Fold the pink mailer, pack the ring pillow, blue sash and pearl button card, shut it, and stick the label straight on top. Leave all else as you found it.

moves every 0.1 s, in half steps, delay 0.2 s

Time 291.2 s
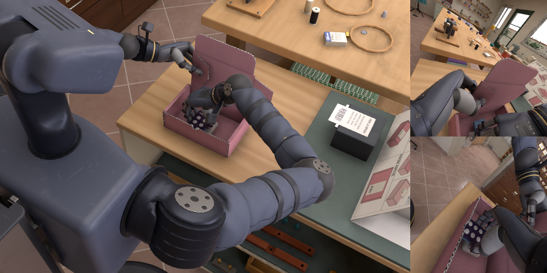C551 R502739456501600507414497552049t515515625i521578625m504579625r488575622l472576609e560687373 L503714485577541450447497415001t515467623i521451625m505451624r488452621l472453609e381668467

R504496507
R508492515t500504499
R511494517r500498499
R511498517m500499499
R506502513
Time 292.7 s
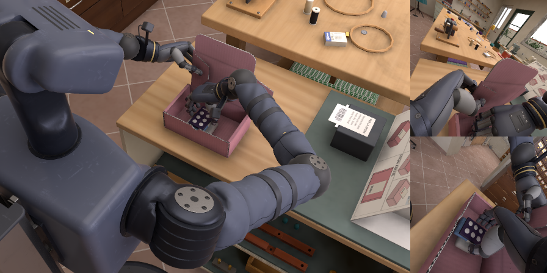C551 R504739461501600507414497552059t515510624i521584626m504584626r488582621l473582610e558687375 L503714485577541450447497415001t515467623i521451625m505451624r488452621l472453609e381668467

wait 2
R499472487 Lt499483494i499512494m500507495r500501500
R500446470t500504500i500497499m500496500r500496500l500497500e526470484 L499500499499498501500t501500500i500501500m500501500r500501500
R509434454i500496499l500496500 Lt500501500i500498500m500498500r500498500l500498500
R521438443497502500500t500501500i500501500m501500500 L499500499499500501500t500502500i499497500m501497500r500497500
R540446434490512504500t500509499i500497500m500498500 L499500499497500503500t500502500i500496500m500496500r500495500l499496500
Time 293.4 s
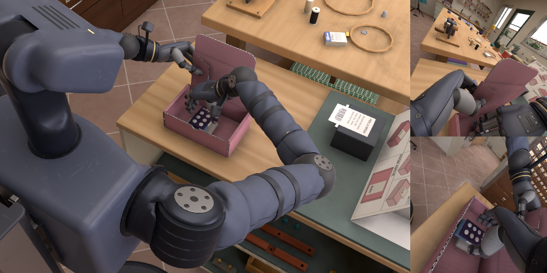C551 R504733458501600507414497552059t515510624i521584626m504584625r488584621l473587610e561684373 L503714485577541451447497415003t516469623i522451625m504451624r488451621l472453609e381668467

R557456432483522511500t500501500i500499500m500500501 L499500499497498503500t499506500i500485501m500488500r500492500l499488501
R569464437478528515500t500508500i500494500m500497500 Lt499515500i500481500m500480501r500482501l499479501
R576470447478532517500t500497500i500499500m500499500 L499500499499498501500t499519500i500480500r500478501l500475500
R582478463479540525500e526486428 Lt500518500i500487500m500485501l500485500
R589484476480548532500i500502500m500501500e520488430 L497500500497500500500t500510500r500490500l501490499
